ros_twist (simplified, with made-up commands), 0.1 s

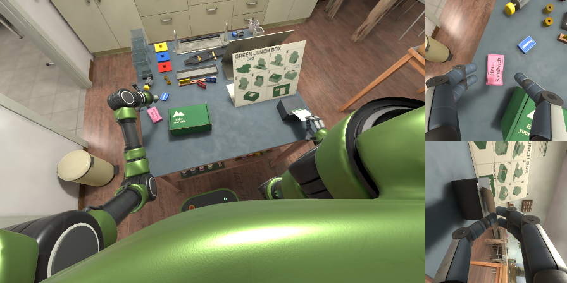R 385 -612 124, 99 -8 -15, 14 -1 99, 0, tips 0 -6 144, 12 7 147, -12 8 146. L 680 184 143, 47 14 -87, 28 -96 0, 65, tips 0 42 145, 12 -41 147, -12 -41 147. Base. Camera 91 -16 821, 39 -10 -91, -26 -97 0

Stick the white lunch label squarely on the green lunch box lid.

right_twist: {linear: {x: -0.010, y: 0.000, z: 0.011}, angular: {x: 0.00, y: 0.00, z: 0.00}}
right_gripper: {position: 0.000}
right_thumb: {thumb_x: 0.000, thumb_y: 0.000, thumb_z: 0.000}
right_index: {index_x: 0.000, index_y: 0.000, index_z: 0.000}
right_middle: {middle_x: 0.000, middle_y: 0.000, middle_z: 0.000}
left_twist: {linear: {x: 0.000, y: 0.000, z: 0.000}, angular: {x: 0.00, y: 0.00, z: 0.00}}
left_gripper: {position: 0.066}
left_thumb: {thumb_x: 0.000, thumb_y: 0.000, thumb_z: 0.000}
left_index: {index_x: 0.000, index_y: 0.000, index_z: 0.000}
left_middle: {middle_x: 0.000, middle_y: 0.000, middle_z: 0.000}
cmd_vel: {linear: {x: 0.000, y: 0.000}, angular: {z: 0.00}}
